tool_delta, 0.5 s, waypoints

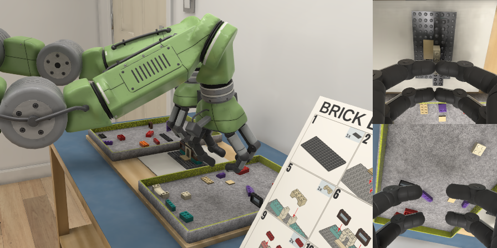R 82 324 752, 15 97 19, -79 0 62, 24, tips 18 -20 130, 18 20 130, -18 20 131, -18 -20 131. L 19 351 961, 0 100 0, 89 0 45, 0, tips 18 8 131, 18 -7 131, -18 -7 131, -18 7 131. Base. Camera 425, 0 31 95, 100 -1 0

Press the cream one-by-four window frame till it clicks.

R500500500t500500500i500500500m500499500r500501500 L502497523t500495497i500508496m500509495r500491495 B500500500
